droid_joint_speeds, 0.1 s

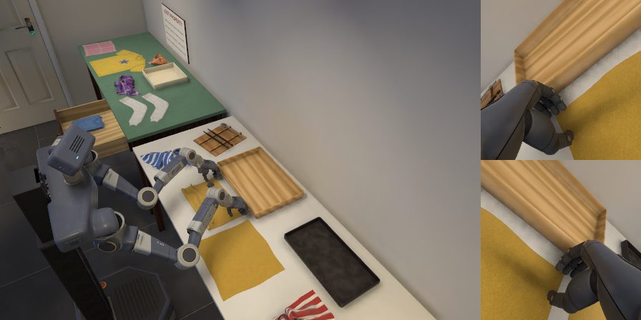R joints 28 65 -68 71 39 -69 34, 654 -146 827, 0 0 -100, 100 6 0, 35, tips 15 22 125, 21 72 125, 4 72 125, -12 73 122, -28 75 109. L joints -39 65 68 69 -42 -66 -28, 658 133 825, 0 0 -100, -100 5 0, 35, tips 15 -22 124, 21 -72 125, 4 -72 125, -13 -73 121, -28 -75 109. Torso joints 485. Base. Camera 112 -1120 2159, 38 65 -66, 87 -50 0

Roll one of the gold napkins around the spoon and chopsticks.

[-0.02, -0.06, -0.02, -0.06, -0.04, 0.08, -0.01, 0.63, 0.000, 0.000, 0.000, 0.000, 0.000, 0.000, 0.000, 0.000, 0.000, 0.000, 0.000, 0.000, 0.000, 0.000, 0.000, 0.02, -0.06, 0.02, -0.04, 0.05, 0.06, 0.00, 0.64, 0.000, 0.000, 0.000, 0.000, 0.000, 0.000, 0.000, 0.000, 0.000, 0.000, 0.000, 0.000, 0.000, 0.000, 0.000, 0.001, 0.000, 0.000, 0.00]
